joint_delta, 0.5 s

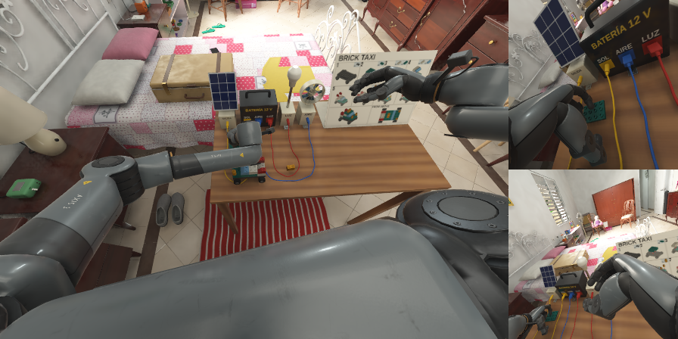R joints 49 133 -87 125 31 28 124, 467 -394 319, 25 77 -59, 95 -32 -1, 24, tips 17 27 123, 25 67 125, 6 67 124, -13 40 67. L joints 60 17 -85 82 26 -82 108, 576 -63 33, 0 0 -100, -94 -33 0, 31, tips 17 -14 109, 27 -79 110, 6 -44 75, -13 -40 67. Torso joints 675. Camera 115 -16 633, 49 -11 -86, -22 -97 0

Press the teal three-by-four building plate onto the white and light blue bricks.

R500501500500500501501501t500500500i500500500m500501500r500500500 L508545522511517511473500t500500500i500501500m500500500r500500500
